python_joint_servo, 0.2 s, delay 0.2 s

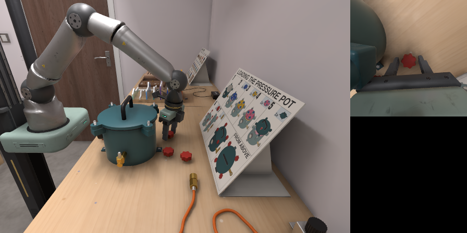R joints 14 42 5 86 -1 60 20, 592 -93 19, -12 7 -99, 50 87 0, 53. Torso joints 480. Base. Camera 619 -741 396, 0 91 -42, 100 1 1
arm.servo_j([0.246, 0.730, 0.090, 1.495, -0.013, 1.054, 0.353])
arm.gripper.move(0.053)
torso.move(0.480)
base.move(0.000, 0.000, 0.000)

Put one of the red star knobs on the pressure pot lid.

arm.gripper.move(0.000)
